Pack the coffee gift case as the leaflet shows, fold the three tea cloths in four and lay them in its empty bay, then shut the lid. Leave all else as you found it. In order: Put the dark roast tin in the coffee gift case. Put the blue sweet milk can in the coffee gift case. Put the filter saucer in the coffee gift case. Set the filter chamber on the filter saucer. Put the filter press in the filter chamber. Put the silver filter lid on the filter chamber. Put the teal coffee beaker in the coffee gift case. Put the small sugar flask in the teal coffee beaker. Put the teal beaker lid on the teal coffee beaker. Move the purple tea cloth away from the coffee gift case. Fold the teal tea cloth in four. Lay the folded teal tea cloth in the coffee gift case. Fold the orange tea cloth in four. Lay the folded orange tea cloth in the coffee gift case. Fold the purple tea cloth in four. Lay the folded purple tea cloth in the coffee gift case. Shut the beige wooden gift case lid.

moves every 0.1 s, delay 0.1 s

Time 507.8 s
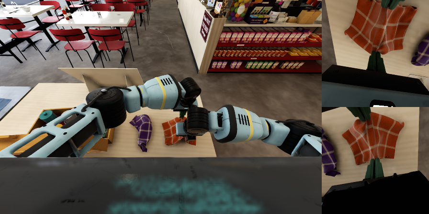C551 R531634315498597523600501504002e608583289 L531634343500600504400500500001e463566306 E500552

R496479500 L494479501498499500500
R495479500499499500500 L493480500498498500500
R495479501499497500500 L492479500498497500500
R495480501499496500500 L492480500497496500500
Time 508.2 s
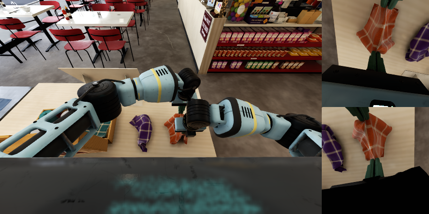C551 R530624315498598522600501505002e606580293 L528624343500600501400500497001e459562308 E500552

R495480501499496500500 L492480501497497500500
R495480501499496500500 L490481501498497500500
R495482501498496500500 L490482501498496500500
R494484502499495499500 L489483500498495500500
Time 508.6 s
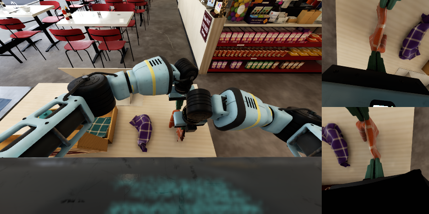C551 R527616316497598520599501511002e604576296 L524616343500600498400500492001e455558310 E500552

R493485503499493500500 L487485500498494500500
R492488504499490500500e496489507 L484488500498491500500
R492491504500488500500 L483491500499488499500
R491492505500486500500 L481493500499487499500
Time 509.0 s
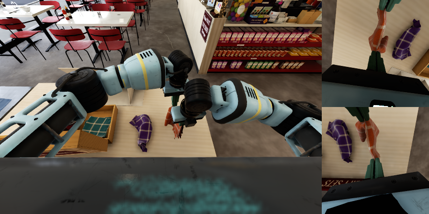C551 R524610318495598518597500525002e602572299 L517610343501600495402500478001e448556311 E500552

R491494505500486500500 L480494499499486500500
R491494506500486500500 L480494499499486500500
R491495506500486501500 L480495500500486500500
R491495506500486501500 L479496500500486500500
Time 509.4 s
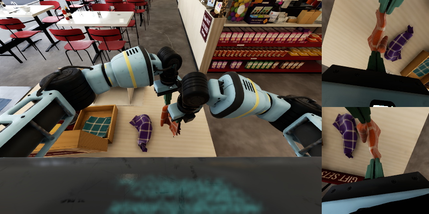C551 R520608320490598516588501548002e600570301 L507608343502600495410500456001e438556312 E500552

R491495505500486500500 L479495499499486499500
R490495505501486500500 L479495499499486499500
R490495506500486500500 L480495499499487500500
R491495506500486500500 L480496499499487500500
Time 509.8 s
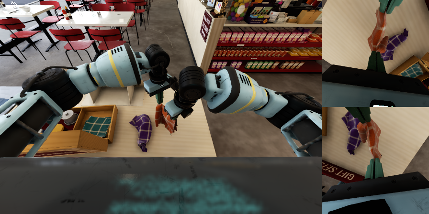C551 R516606322487598514577501564002e597568303 L499606343504600495420500440001e429556311 E500552

R491495506500486500500 L480496499499486500500
R490496506500486501500 L481496498499486500500
R490497507500486501500 L482496498499486500500
R490497507500486500500 L484497498500486500500
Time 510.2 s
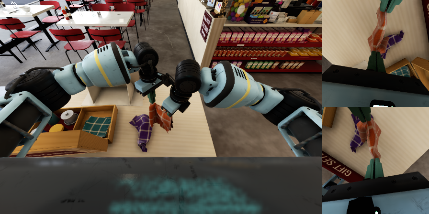C551 R511604326484598511560501580002e594566304 L490604342505600495436499423001e420556309 E500552

R490497507501486500500 L485498497500487500500
R490497508501486500500 L484498496500487500500
R490498508500486500500 L485498496500486500500
R490498507500485500500 L485498496500486500500
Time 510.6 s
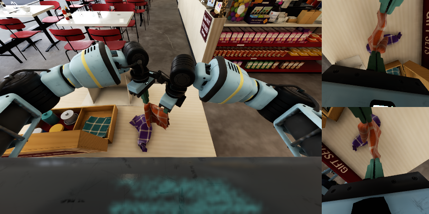C551 R507603329482598508544500590002e590565306 L484603340506600496451500413001e413556307 E500552

R490499508500486500500e491493504 L485499496500486500500
R490498508500486500500 L486499495500486500500
R490498508500486500500 L486498495500487499500
R491499507500487501500 L487499496500488500500
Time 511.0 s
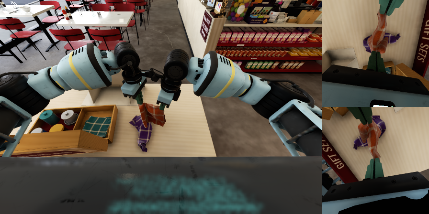C551 R503602332481598504523501597002e586563308 L478602338507600498471500404001e406557304 E500552

R492498506500489501500 L488498497500489500500
R493498506500490500500 L490498497499490500500
R494499505501491500500 L491499497499491500500
R495500504501493500500 L492500498500493500500
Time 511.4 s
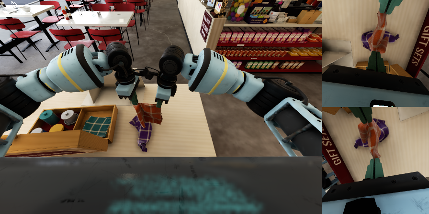C551 R500602335481598501507500600002e582562309 L473602337507600498486499401001e402557302 E500552

R496499503500494500500 L494500498500494500500
L497499499
R499500501
hold
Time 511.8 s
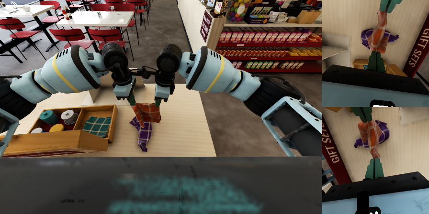C551 R498602336481598500502500600002e580561310 L471601337507600499491499400001e400557301 E500552

hold
hold
hold
hold
hold
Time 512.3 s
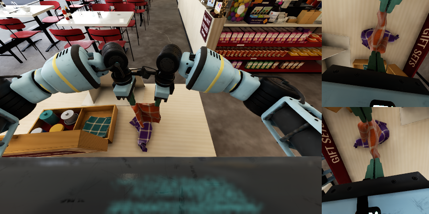C551 R498602336481598500502500600002e580561310 L471601337507600499491499400001e400557301 E500552

hold
R499500500500498500500 L499500500500499500500
R499500501500497500500 L498500499500498500500
R499499501 L498500499500498500500
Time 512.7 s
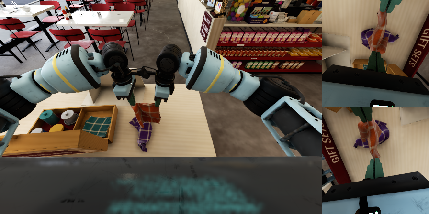C551 R498602336481598500500500600002e580561310 L471601337507600499492499400001e400557301 E500552

hold
hold
hold
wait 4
Le498496500
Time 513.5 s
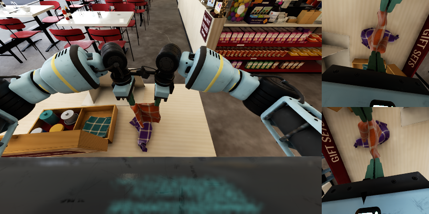C551 R498601336481598499500500600002e580561310 L471601336507600499493499400001e400557301 E500552

Le497485501
R500500500 Le496476501
Le497472501
Le499472501
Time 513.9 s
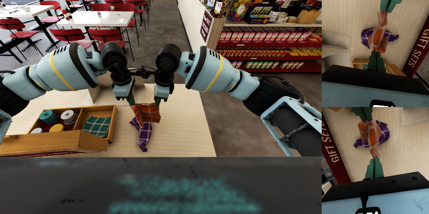C551 R498601336481598500500500600002e580561310 L471601336507600499493499400001e398548301 E500552

Le500473500
Le501473500
Le503473500
Le504473500
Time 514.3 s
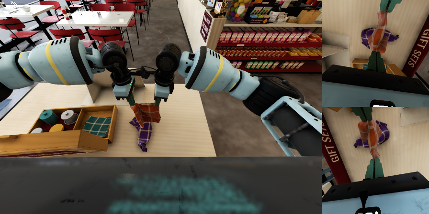C551 R498601336481598499500501600002e580561310 L471601336507600499493499400001e399536302 E500552

L500499501501500500500e506472499
L500500500e507473498
Le506480498
L500500500
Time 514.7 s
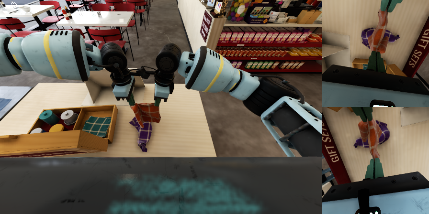C551 R498601336481598500500500600002e580561310 L471601336507600500493500400001e402525301 E500552

hold
hold
hold
hold
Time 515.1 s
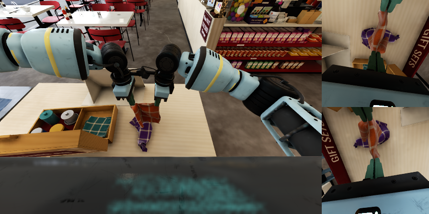C551 R498602336481598499500500600002e580561310 L471602337507600499493500400001e402525301 E500552

hold
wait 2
B500501500
B500504500
B500508500
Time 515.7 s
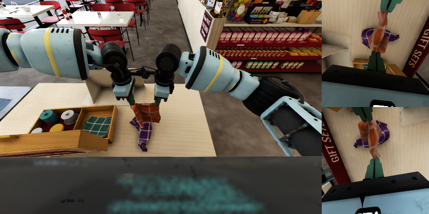C551 R498601336480598499500500600002e580561310 L470601337507600499493500400001e402525301 E500552

B500512500
B500517500
B500521500
B500524500
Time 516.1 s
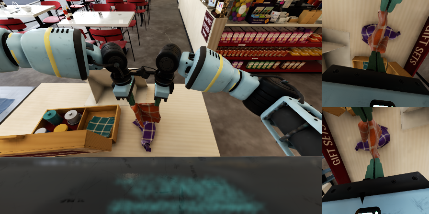C551 R498602336481598499500500600002e580561310 L471602337507600499493500400001e402525301 E500552

B500526500
B500529500
B500532501
B500534501
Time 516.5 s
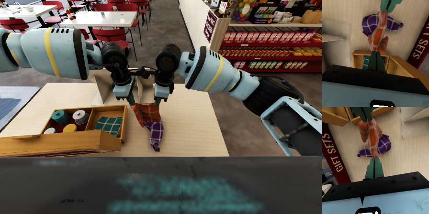C551 R498602336481598499500500600002e579561310 L471602337507600499493500400001e401525301 E500552

B500536500
B500537500
B500538500
B500538500
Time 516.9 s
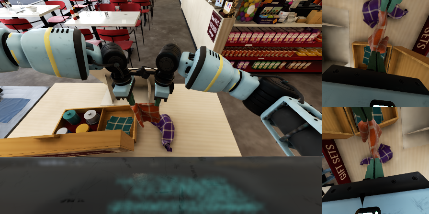C551 R498602336481598499500500600002e580561310 L471602337507600499493500400001e402525301 E500552

B500537500
B500536501
B500535501
B500534500
